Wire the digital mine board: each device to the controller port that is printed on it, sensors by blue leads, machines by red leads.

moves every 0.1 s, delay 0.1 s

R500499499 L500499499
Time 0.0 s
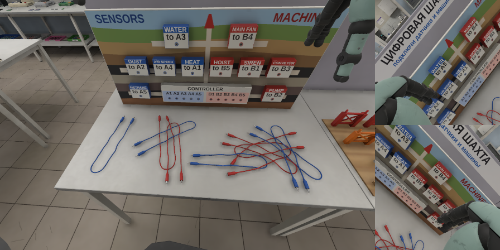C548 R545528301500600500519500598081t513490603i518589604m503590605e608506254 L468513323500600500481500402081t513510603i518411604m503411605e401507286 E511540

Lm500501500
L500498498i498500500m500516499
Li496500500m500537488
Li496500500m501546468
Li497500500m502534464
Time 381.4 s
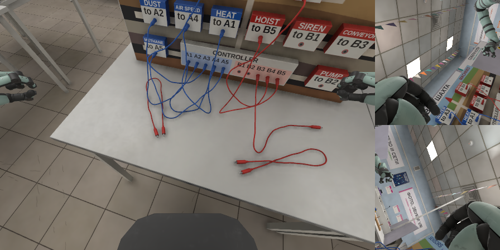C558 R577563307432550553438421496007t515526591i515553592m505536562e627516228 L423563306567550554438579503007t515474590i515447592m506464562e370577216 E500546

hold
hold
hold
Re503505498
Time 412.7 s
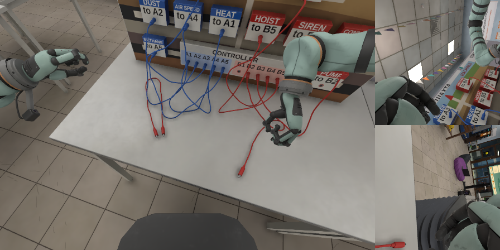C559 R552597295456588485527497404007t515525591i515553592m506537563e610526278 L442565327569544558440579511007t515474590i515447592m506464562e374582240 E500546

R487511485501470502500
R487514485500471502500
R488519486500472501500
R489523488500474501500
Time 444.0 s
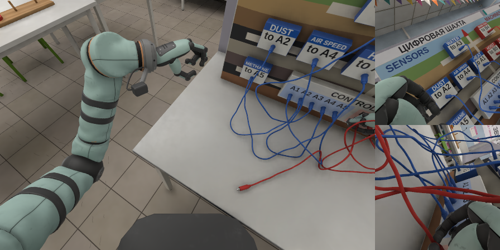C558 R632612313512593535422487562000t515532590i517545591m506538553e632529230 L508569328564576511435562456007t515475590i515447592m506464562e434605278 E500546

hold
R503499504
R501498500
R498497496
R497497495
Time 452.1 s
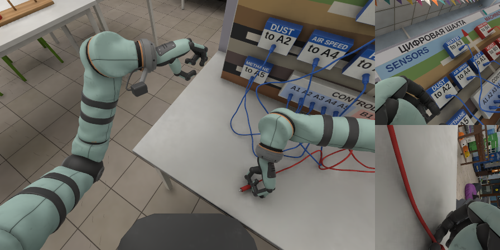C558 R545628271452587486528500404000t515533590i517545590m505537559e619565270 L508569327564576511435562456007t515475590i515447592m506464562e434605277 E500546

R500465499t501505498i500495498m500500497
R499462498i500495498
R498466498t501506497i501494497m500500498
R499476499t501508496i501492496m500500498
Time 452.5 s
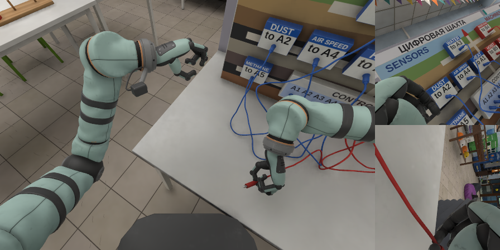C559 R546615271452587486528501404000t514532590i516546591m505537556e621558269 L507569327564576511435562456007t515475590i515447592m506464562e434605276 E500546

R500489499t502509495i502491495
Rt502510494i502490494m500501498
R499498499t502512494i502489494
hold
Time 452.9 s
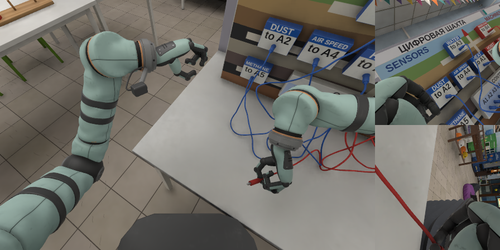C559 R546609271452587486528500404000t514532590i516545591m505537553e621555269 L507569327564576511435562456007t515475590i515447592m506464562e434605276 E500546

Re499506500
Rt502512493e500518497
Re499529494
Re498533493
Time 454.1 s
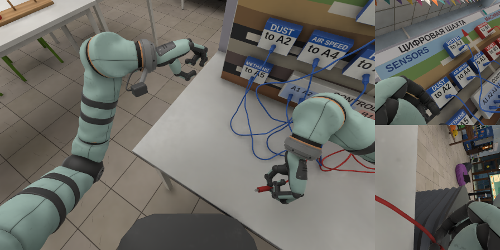C559 R550606264452587494503495400000t514532591i517545592m505538553e626578249 L507569327564576511435562456007t515475590i515447592m506464562e434605276 E500546

R529487472492529499500e516483423
R532486472492529500500e506485416
R535485473493529501500e493493414
R540484474493530501500
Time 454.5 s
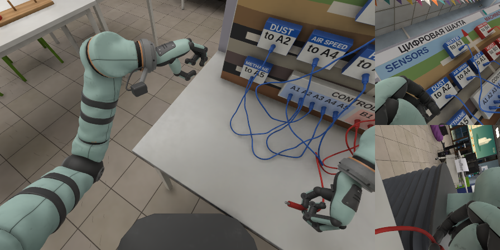C558 R565600252453588508454483413000t514532591i517545592m505538553e631571204 L507569328564576511435562456007t515475590i515447592m506464562e433605276 E500546

R543483476492530502500
R545482478493529503500e472495440
R547481480494529504500e471497451
R550480484494530505500
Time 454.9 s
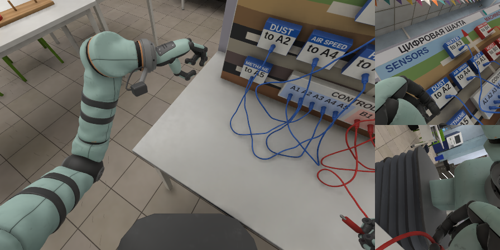C558 R583593243456588519424475440000t514532591i517545592m505538553e623568180 L507569328564576511435562456007t515475590i515447592m506464562e433605277 E500546

R552479488494530505500
R553479493495529506500
R553479499497529506500
R553480506498529506500
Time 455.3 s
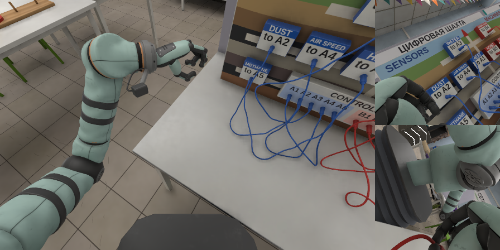C558 R606585239460587531408464482000t514532591i517545592m505538553e615565169 L507570328564576511435562456007t515475590i515447592m506464562e433605277 E500546

R553480513498529507500
R551482521499528507500e513512520
R548485528500526506500e515514525
R544489535501525505500e516509526
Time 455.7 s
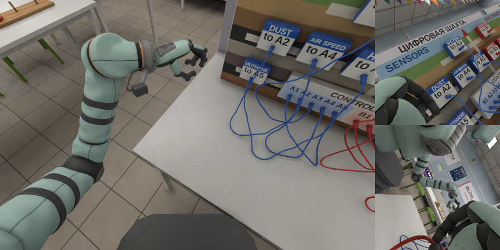C558 R632575246469584545415454527000t514532591i517545592m505538553e619568176 L507569328564576511435562456007t515475590i515447592m506464562e433605277 E500546

R539492541502523505500
R534496546502519504500
R530499550502515503500
R525504551502509501500
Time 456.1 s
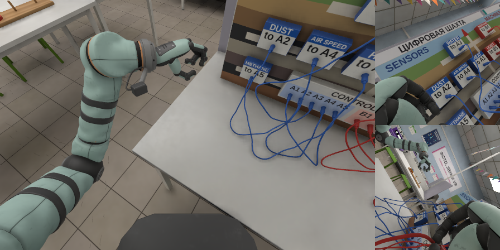C558 R648572263477582553429449549000t514532591i517545592m505538553e625570185 L507569328564576511435562456007t515475590i515447592m506464562e433605277 E500546

R521507549501504500500
R515508540
R509507529
R503503515
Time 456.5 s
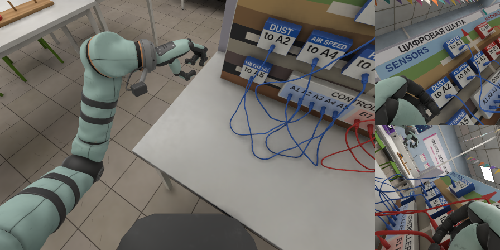C558 R658575283480581555434447554000t514532591i517545592m505538553e631568202 L507569328564576511434562456007t515475590i515447592m506464562e433605276 E500546

hold
R499499500t502510494i501491494
Rt501507496i500494496
Rt501506497i500495497
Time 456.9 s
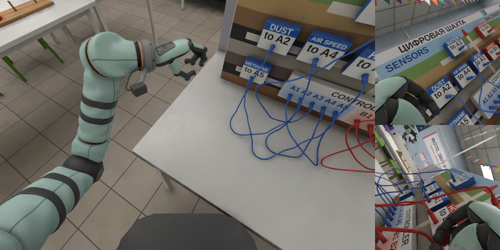C558 R659576287481581556434447554000t514532591i517545592m505538553e632568205 L507569328564576511435562456007t515475590i515447592m506464562e433605277 E500546

L500497499501501499500
L503493497502503498500
L507488495504505497500e501495505
L511482493506507495500e501493508
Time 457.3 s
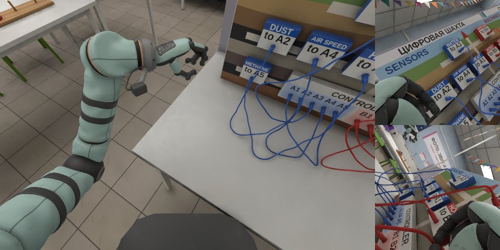C558 R659577287481581556434447554000t514532591i516545592m505538553e632568205 L508568327565575510434563458007t515475590i515447592m506464562e434605277 E500546

L514477491507509493500e503491510
L517471489508511491500e505489511
L519465486510513489500e506486512
L520460484510514486500e507484514
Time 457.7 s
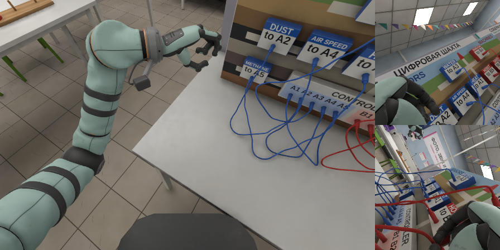C558 R659576287481581556434447554000t514532591i516545592m505538553e632568205 L515558324574567509437573475007t515475590i515447592m506464562e435600281 E500546

L520455482510514483500e508482515
L519450481509514482500e509480516
L517445480507513480500e510477516
L515442481505512478500e511475516
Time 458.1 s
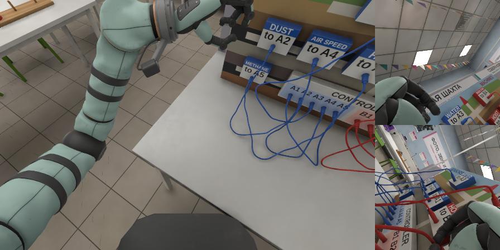C558 R659577287481581556434447554000t514532591i516545592m505538553e632568205 L525538316588547500453588499007t515475590i515447592m506464562e437592288 E500546

L514439484502510477500e512472515
L512438488498507478500e513470515
L511438493495505479500e514468513
L512441500491502481500e514466512
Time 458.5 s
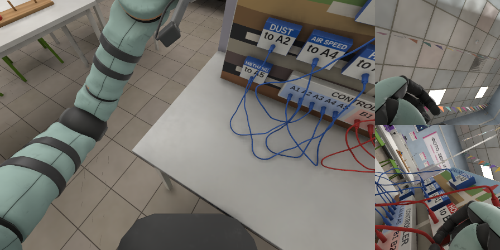C558 R659576287481581556434447554000t514532591i516545592m505538553e632568205 L532511309598517487484598507007t515475590i515447592m506464562e442579295 E500546

L515444506488498484500e515464510
L517449511485495488500e515463508
L520456516482492493500e515462506
L524465520481490499500e515462504
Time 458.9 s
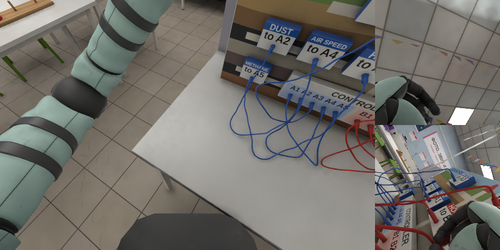C558 R659577287481581556434447554000t514532591i516545592m505538553e632568205 L540483313599490489508599487007t515475590i515447592m506464562e449558301 E500546

L527475521480488504500
L529485520481487510500e514460499
L529493516482487514500e514460496
L527502512483488519500e513461494
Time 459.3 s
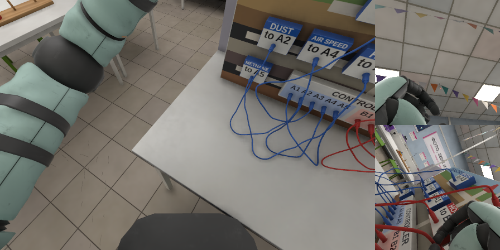C559 R659576287481581556434447554000t514532591i516545592m505538553e632568205 L551475322600496506506593464007t515475590i515447592m506464562e453544301 E500546

L524509507485489523500e512462492
L520514501487490526500e512464490
L516517495490492528500e511465488
L510519490493495529500e511467488
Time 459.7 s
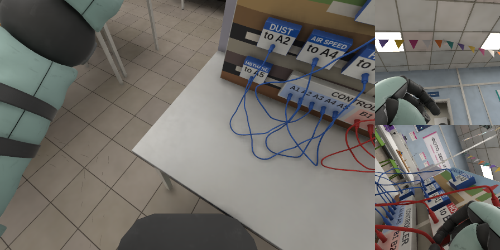C558 R659577287481581556434447554000t514532591i516545592m505538553e632568205 L563480327593531519484580443007t515475590i515447592m506464562e458528298 E500546

Re500501502 L505519486495498529500e508470487
L500518483496501528500e507471486
L497515481498503526500
L494513480500505524500
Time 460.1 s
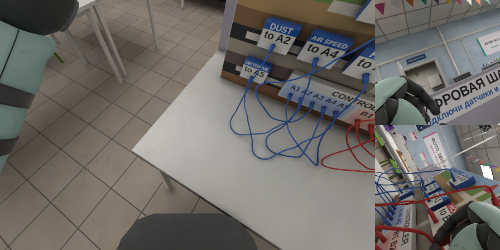C558 R659576287481581556434447554000t514532591i516545592m505538553e632568205 L565491321567572517452560436007t515475590i515447592m506464562e462512291 E500546

L493510480500506522500e507483488
L492508481500507519500e506481488
L492505482500507516500e506487490
L492502485501507513500e506490492
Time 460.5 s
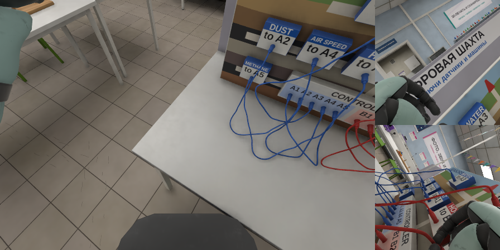C558 R659577287481581556434447554000t514532591i516545592m505538553e632568205 L562497313542590513430541442007t515475590i515447592m506464562e463505287 E500546

L493501488501506510500e505492493
L494501491500504507500e504495495
L496499494500502504500
L498498497
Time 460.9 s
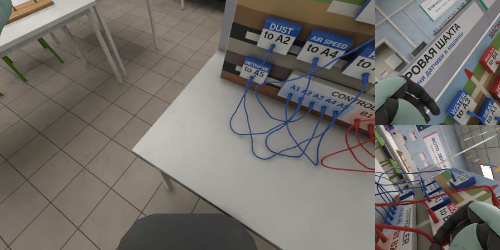C559 R659576287481581556434447554000t514532591i516545592m505538553e632568205 L559498308531594511421532448007t515475590i515447592m506464562e464503285 E500546

hold
hold
R499500501
R500501504
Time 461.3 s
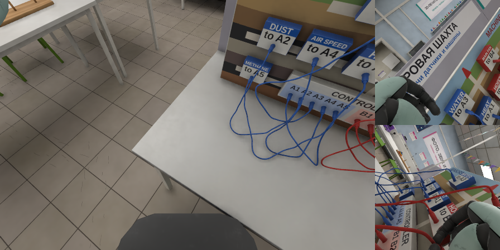C558 R659576287481581556434447554000t514532591i516545592m505538553e632568205 L559498308530595511420531448007t515475590i515447592m506464562e464502284 E500546

R500500503
hold
R498498499
hold
hold
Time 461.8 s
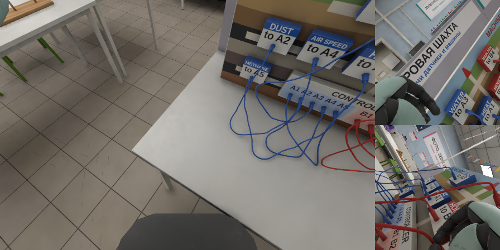C559 R659577289481581556434447554000t514532591i516545592m505538553e632568206 L559498308530595511420531448007t515475590i515447592m506464562e464502284 E500546

R498498501
R498498503
R500497503
R502497503
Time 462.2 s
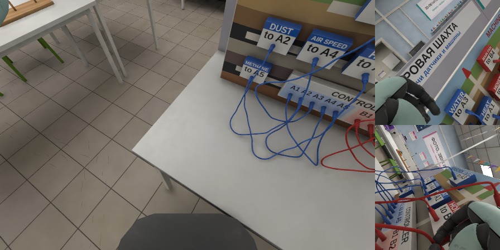C558 R659577290481581556434447554000t514532591i516545592m505538553e632568207 L559498308530595511420531448007t515475590i515447592m506464562e464502284 E500546

R504497504
R505495506
R506496507t501507496i501493496
R506498507t501508496i502492496
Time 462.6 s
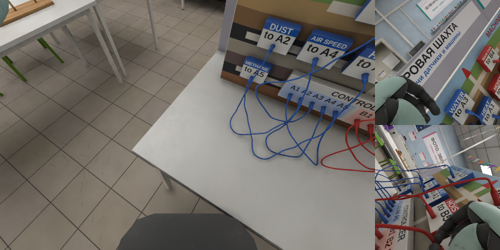C558 R661576292480581556434447553000t515532590i516546592m505538553e634566212 L559498308530595511420531448007t515475590i515447592m506464562e465502285 E500546

Rt501510495i502491495
Rt500511495i501490495
R503501505t500512494i501489494
hold
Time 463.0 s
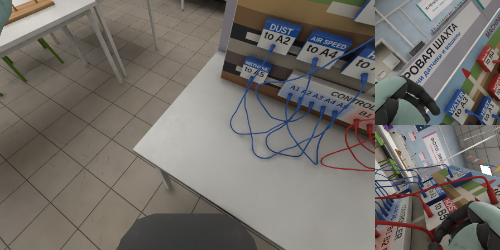C558 R662576294481581556434447553000t516532590i517545591m505538553e634566214 L560498308530595511420531448007t515475590i515447592m506464562e465503285 E500546

R501500503
hold
hold
R503501505
R503503506
